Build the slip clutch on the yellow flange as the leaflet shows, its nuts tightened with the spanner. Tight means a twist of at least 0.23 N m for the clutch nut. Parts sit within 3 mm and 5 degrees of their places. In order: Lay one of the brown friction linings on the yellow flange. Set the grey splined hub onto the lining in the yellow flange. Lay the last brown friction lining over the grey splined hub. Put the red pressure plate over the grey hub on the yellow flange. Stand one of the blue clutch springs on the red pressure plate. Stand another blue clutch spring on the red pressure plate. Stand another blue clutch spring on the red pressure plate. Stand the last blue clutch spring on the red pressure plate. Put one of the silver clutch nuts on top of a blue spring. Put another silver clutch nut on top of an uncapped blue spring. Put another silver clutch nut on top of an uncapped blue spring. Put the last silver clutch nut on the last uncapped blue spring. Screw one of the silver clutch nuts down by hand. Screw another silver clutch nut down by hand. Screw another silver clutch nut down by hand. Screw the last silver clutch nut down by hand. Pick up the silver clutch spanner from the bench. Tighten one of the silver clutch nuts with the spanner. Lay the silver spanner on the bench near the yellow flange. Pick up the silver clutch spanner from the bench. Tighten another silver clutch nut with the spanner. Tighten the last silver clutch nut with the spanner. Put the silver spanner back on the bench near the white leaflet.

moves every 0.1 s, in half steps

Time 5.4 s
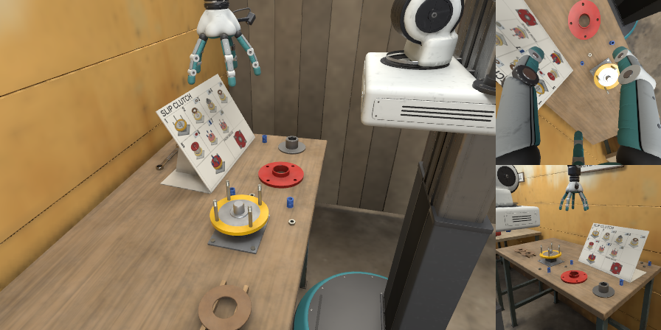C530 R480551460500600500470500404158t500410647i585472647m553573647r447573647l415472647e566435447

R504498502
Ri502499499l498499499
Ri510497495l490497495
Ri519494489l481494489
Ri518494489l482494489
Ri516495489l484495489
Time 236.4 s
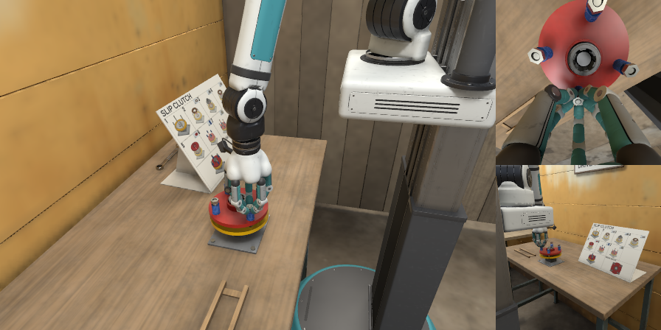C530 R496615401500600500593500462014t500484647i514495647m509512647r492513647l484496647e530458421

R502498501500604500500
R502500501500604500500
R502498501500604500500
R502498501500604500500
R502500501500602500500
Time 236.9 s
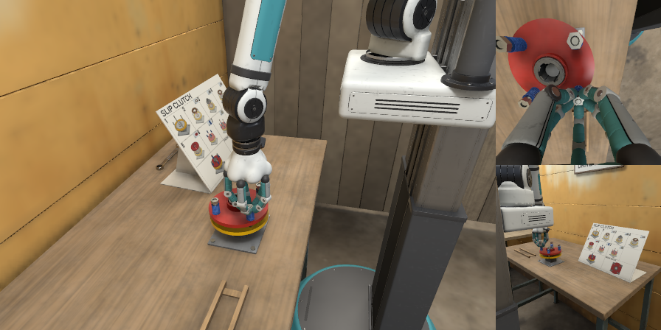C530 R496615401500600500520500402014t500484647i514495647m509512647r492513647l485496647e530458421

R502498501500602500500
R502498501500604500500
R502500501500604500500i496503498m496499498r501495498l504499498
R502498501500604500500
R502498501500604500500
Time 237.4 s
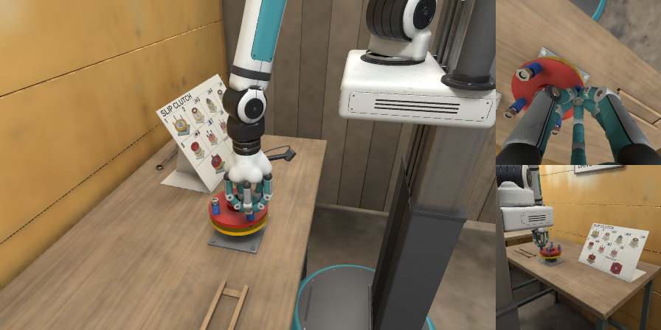C530 R496615401500600500430500428014t500484647i514496647m508512646r491512647l484495647e530458421

R501500503500604500500
R503498504500604500500m499498499l504501498
R503498504500604500500
R503500504500604500500
R502498501500602500500
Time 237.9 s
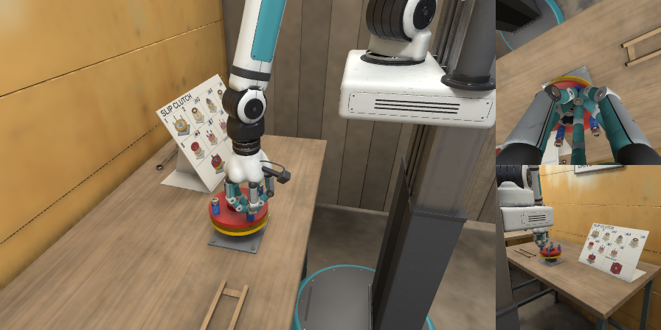C530 R496615401500600500402500518014t500484647i514496647m509512646r491512647l485495646e530458421

R504498502500602500500
R504500502500604500500
R504500502500604500500
R504498502500604500500
R504498502500604500500
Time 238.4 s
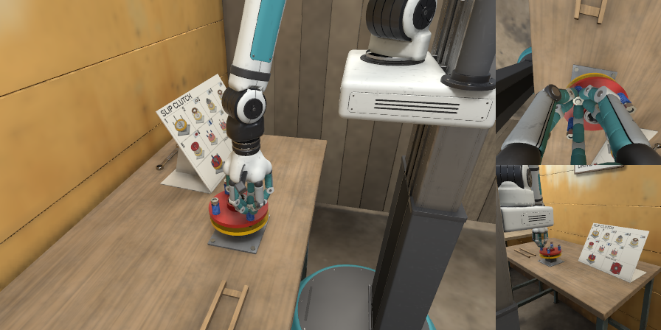C530 R496615401500600500460500591015t500484647i514496647m509512646r491512647l484495646e530458421

R504500502500604500500i496501498l504501499
R504498502500604500500
R502498501502602501500
R502500501502602501500
R504498502499604502500
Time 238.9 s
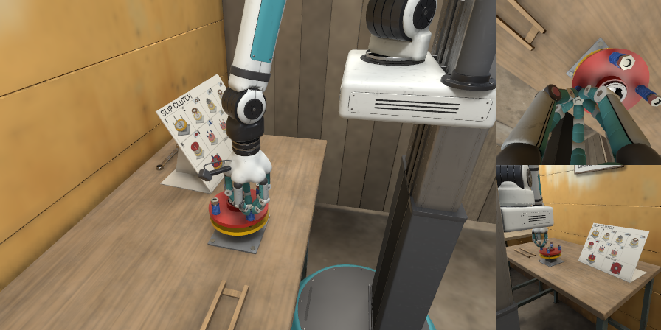C530 R496615401500600500553500585015t500484647i514496647m509512646r492512647l484495647e529458421

R504498502499582502500
R502500501500538500500
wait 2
R502498501500500500500t500502499i498501499m500499500r500498499l502500499
Rt500501500i499500500m500499500r501500500l501500500
Rt500499500i501500500m500501500r500501500l499500500
Rm500501500r499500500
Rt500498500i501499500m501501500r499501500l499499500
Ri502499500m501501500r499501500l498499500
Rt500496500i503499500m502503500r497503500l496499500
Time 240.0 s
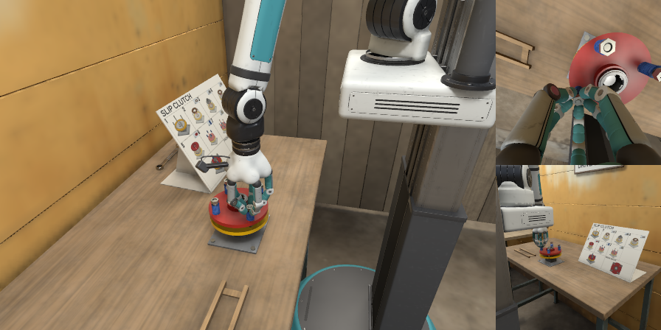C530 R496615401500600500574500568018t500482647i516495647m510513647r491514647l483494647e529458421

Rt500497500m502502500r498502500l497499500
Ri503499500
Rt500500499m501501500r499501499l500500499
R504498502500478500500i501500499
R504498502500436500500
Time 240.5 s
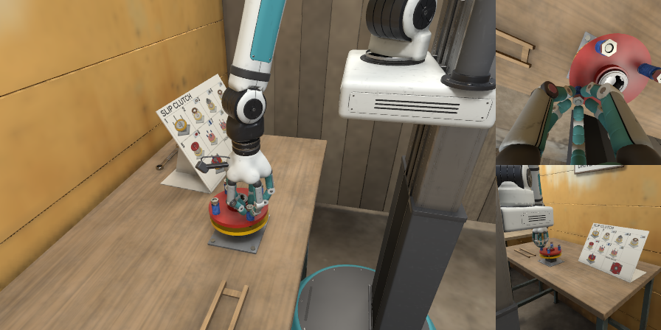C530 R496615401500600500569500572024t500480646i519494647m512516647r489516647l481494647e529458421

R502498501499406502500
R502498501499398502500
R502498501500396500500
R502498501500396500500
R504498502500396500500
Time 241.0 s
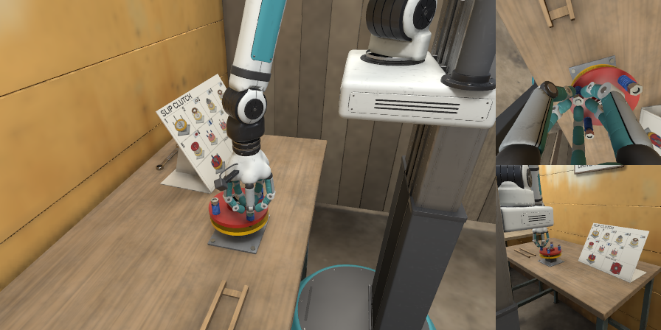C530 R496615401500600500483500598024t500480646i519494646m512516647r488517646l481494646e530458421

R504498502500396500500
R502498501500398500500
R501498503500398500500
R501500503500396500500
R502498501500396500500
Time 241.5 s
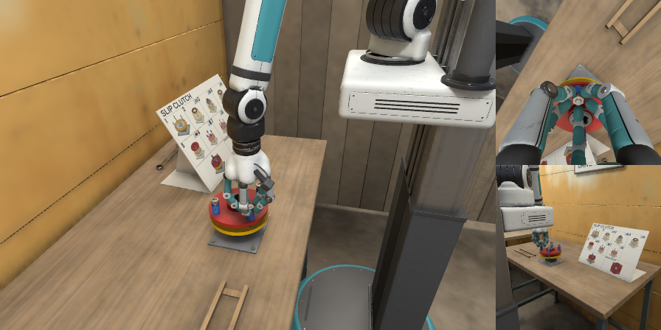C530 R496615401500600500409500541024t500480646i519494646m512516647r488517646l481494646e530458421

R502498501500396500500
R504498502500396500500
R504498502500398500500
R502498501500398500500
R502498501500396500500
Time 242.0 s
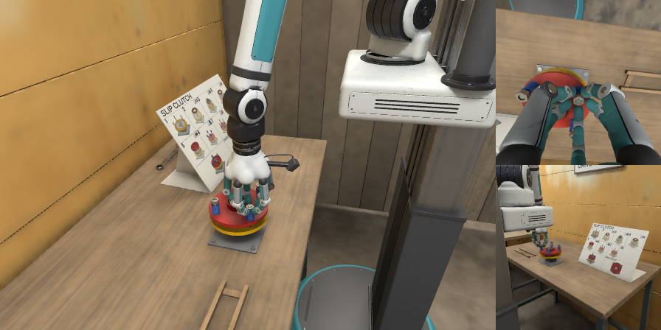C530 R496615401500600500415500448024t500480646i519494646m512516647r488517646l481494646e530458421

R502498501500396500500
R504498502500396500500
R504498502500398500500
R502498501500398500500
R502498501500396500500
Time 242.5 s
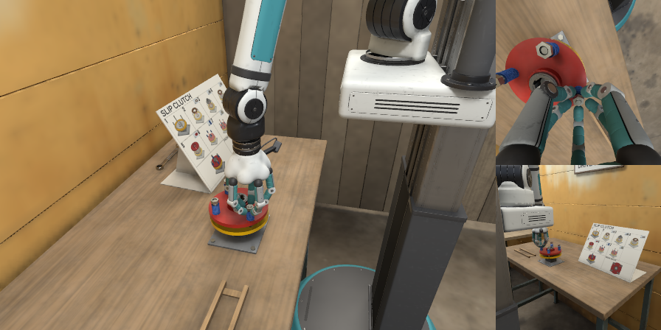C530 R496615401500600500496500400024t500480646i519494646m512516647r488517646l481494646e530458421

R502498501500396500500
R504498502500396500500
R504498502500396500500
R504498502500396500500
R502498501500398500500
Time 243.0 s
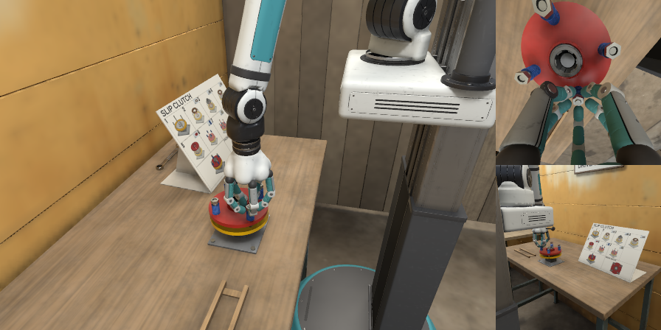C530 R496615401500600500581500441024t500480646i519494646m512516647r488517646l481494646e530458421

R502498501499398502500
R502500501499396502500
R504498502500396500500
R502498501500424500500
R502498501500466500500
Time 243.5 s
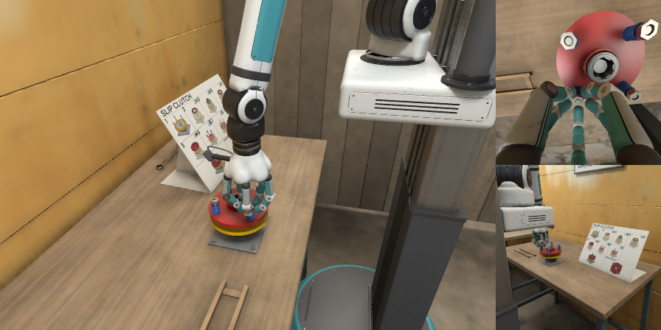C530 R496615401500600500597500526024t500480646i519494646m512516647r488517646l481494646e530458421

hold
hold
Rt500501500i499500500m499499500r501499500l501500500
Rt500504500i496501500m497496500r502496500l504501500
hold
Rt500504500i496501500m497496500r503496500l504501500
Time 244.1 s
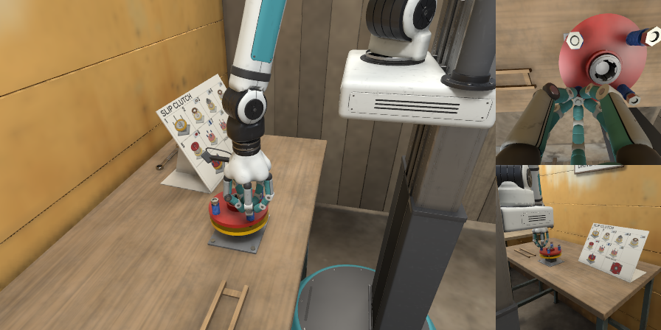C530 R496615401500600500596500529018t500483646i516495646m510513647r490514647l484495646e530458421

Rt500504500i496501500m499499500r503496500l504501500
Rt500504500i495501500r502498500l504501500
Rt500501500i499501499m498498499l501500499
Rt500502498i496502497m496494497r503496497l504501498
R504500502500510500500
R502498501500548500500m496495497l503501498
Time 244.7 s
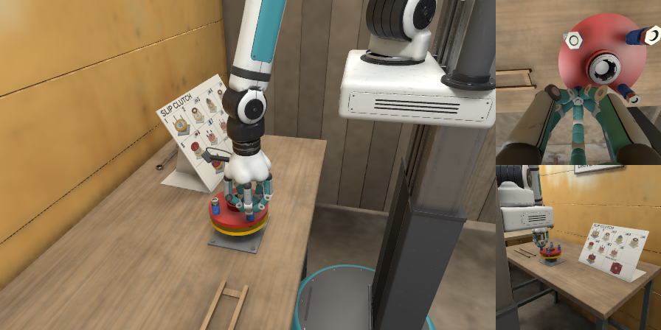C530 R496615401500600500596500526015t500485646i515495647m509512647r491512647l485495647e530458421

R502498501500584500500
R501498503499600502500
R502498501499604502500
R502498501500604500500
R502498501500602500500
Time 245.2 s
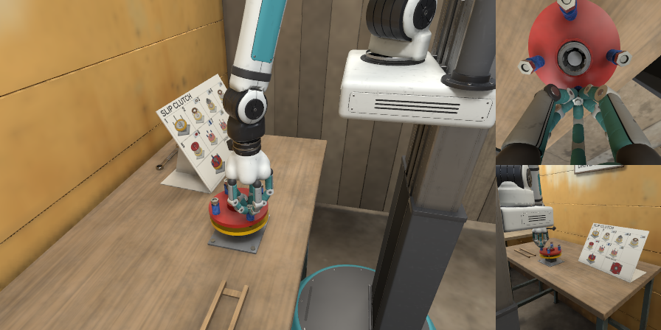C530 R496615401500600500581500441015t500485646i515495646m509512647r491512647l485495646e529458421

R502498501500604500500
R501498503500604500500
R501498503500604500500
R502498501500604500500
R502498501500602500500
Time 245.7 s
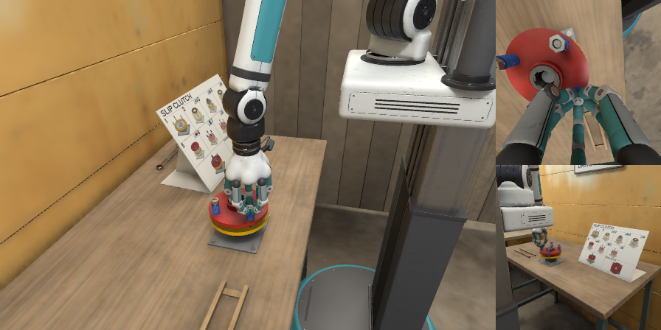C530 R496615401500600500497500400015t500485646i515495646m509512647r491512647l485495646e529458421

R501498503500602500500
R501498503500604500500
R504498502500604500500
R504498502500604500500
R503498504500604500500
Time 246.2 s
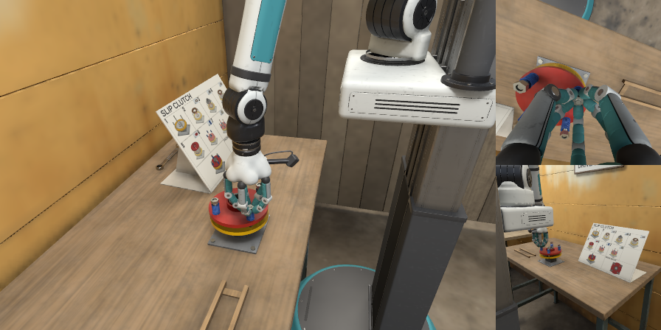C530 R496615401500600500415500447015t500485646i515495646m510512647r491512647l485495646e529458421

R503498504500604500500
R504498502500602500500i497503498l503500499
R504498502500602500500
R504498502500604500500
R504498502500604500500
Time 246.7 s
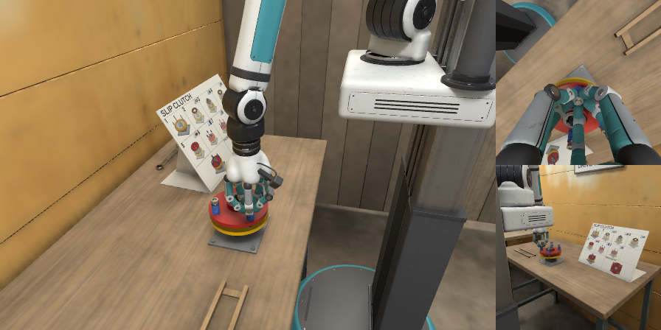C530 R496615401500600500408500540015t500485646i515495646m510512647r491512647l485495646e529458421

R504498502500604500500
R504498502500604500500
R502498501500604500500
R502498501500604500500
R504498502500604500500
